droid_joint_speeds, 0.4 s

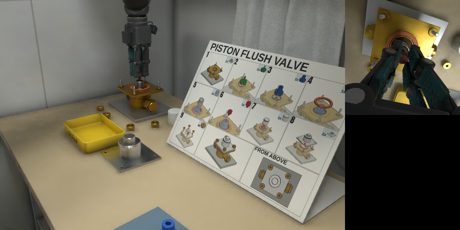R joints 116 -15 37 59 -31 -63 44, 856 231 136, 0 0 -100, 2 -100 0, 13. Torso joints 598. Camera 332 -757 437, 51 77 -38, 83 -55 0

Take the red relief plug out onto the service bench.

[0.27, 0.30, -0.01, 0.61, -0.07, 0.23, 0.05, 0.94, -0.004]
